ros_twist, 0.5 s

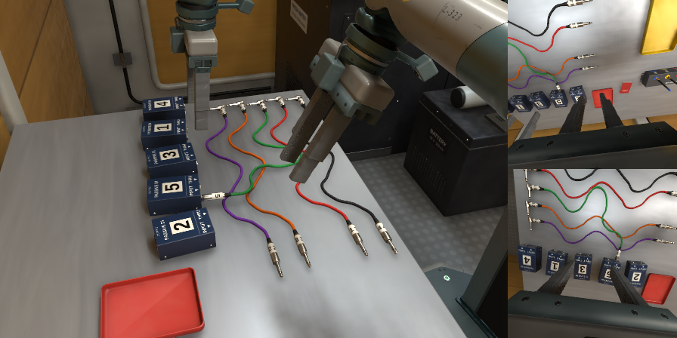R 664 -317 161, 8 -2 -100, 14 99 -1, 86. L 596 -38 213, 45 -7 -89, 14 99 -1, 36. Camera 838 404 610, -29 -72 -63, -93 37 0

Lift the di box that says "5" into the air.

right_twist: {linear: {x: 0.126, y: 0.088, z: -0.085}, angular: {x: -0.01, y: -0.09, z: -0.11}}
right_gripper: {position: 0.086}
left_twist: {linear: {x: 0.064, y: -0.104, z: -0.028}, angular: {x: -0.04, y: -0.37, z: -0.10}}
left_gripper: {position: 0.036}
